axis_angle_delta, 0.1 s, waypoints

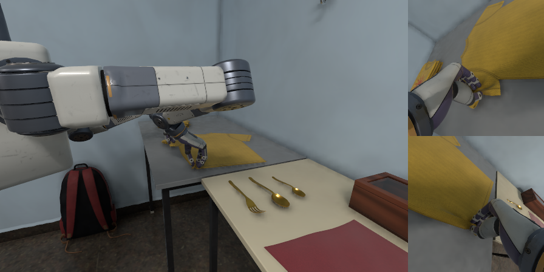R 523 -122 796, 1 0 -100, 82 -58 1, 2, tips 15 37 125, 21 53 126, 4 54 126, -12 54 122, -28 56 109. L 632 149 796, 0 0 -100, -100 7 0, 10, tips 15 -32 124, 21 -56 126, 4 -57 125, -12 -57 122, -28 -59 109. Camera -11 -629 1142, 72 62 -31, 65 -76 0

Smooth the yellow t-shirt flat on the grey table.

right position: 0.0 0.0 -0.2; rotation: 0.09 1.00 0.04 0.3; gripper: 0.0; thumb: 0.0 0.8 -0.1; index: 0.0 -0.7 -0.2; middle: 0.0 -0.7 -0.1; ring: 0.0 -0.6 0.0; little: 0.0 -0.8 0.0
left position: 0.0 0.1 -0.2; rotation: 0.26 0.97 0.01 0.2; gripper: 0.0; thumb: 0.0 -0.6 0.0; index: 0.0 0.7 0.0; middle: 0.0 0.7 0.0; ring: 0.0 0.8 0.0; little: 0.0 0.7 0.0
